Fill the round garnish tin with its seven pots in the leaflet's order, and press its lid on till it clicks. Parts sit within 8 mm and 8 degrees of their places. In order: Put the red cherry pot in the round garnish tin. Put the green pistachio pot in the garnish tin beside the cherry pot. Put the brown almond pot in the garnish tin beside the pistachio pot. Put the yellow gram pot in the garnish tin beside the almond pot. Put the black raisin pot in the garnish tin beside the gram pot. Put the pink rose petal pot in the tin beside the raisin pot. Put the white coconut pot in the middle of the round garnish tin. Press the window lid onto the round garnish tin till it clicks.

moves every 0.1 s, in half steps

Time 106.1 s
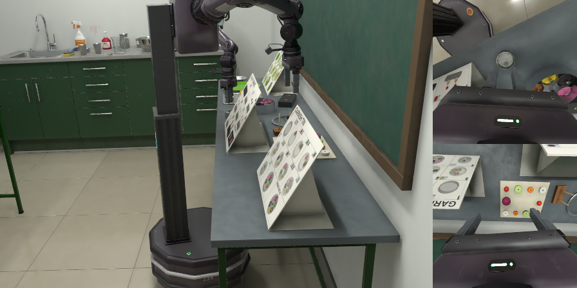C521 R568598651502600500489501599110e521504599 L510649802500600500548500588029e474533851

hold
hold
L500510502
L499526504
L497544505e528516494
L497554504
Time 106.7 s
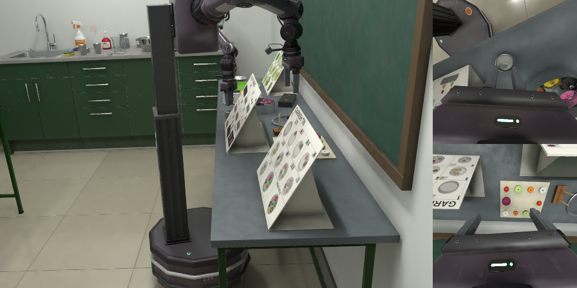C521 R568598651502600500489501599110e521505599 L510653802500600500548500588029e477535850

L500546502500500500500
L496532501
L496514501
L496502499
hold
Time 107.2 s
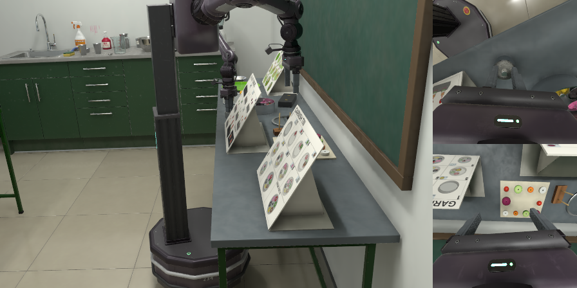C521 R568598651502600500489501599110e521505599 L510662803500600500548500588029e481538849

L500500500500500500478
hold
hold
hold
hold
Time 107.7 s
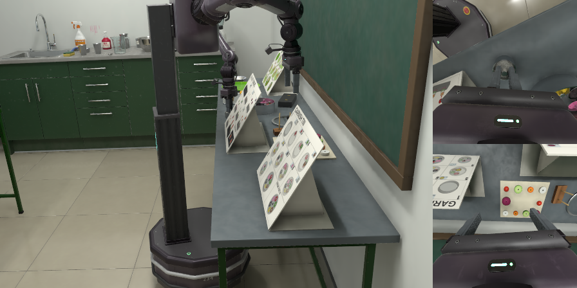C521 R569598651502600500489501599110e521505599 L510662803500600500548500588016e481538849

hold
L498496500
L498488500
L498474500
L498452500
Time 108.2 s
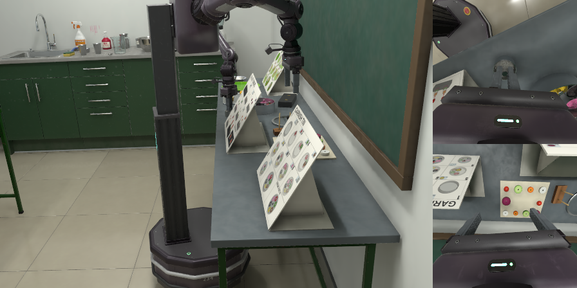C521 R569598651502600500489501599110e521505599 L510660803500600500548500588011e480537849

L502434502
L521430515
L543440527
L565466540
L580490549
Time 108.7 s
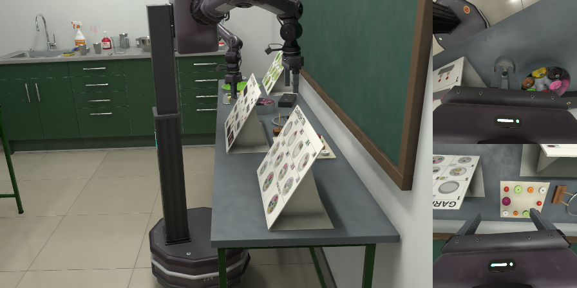C521 R568598651502600500489501599110e521505599 L519644809500600500548500588011e475531851

L584500550e551500492
L582500550
L582498550
L578498549
L573496544
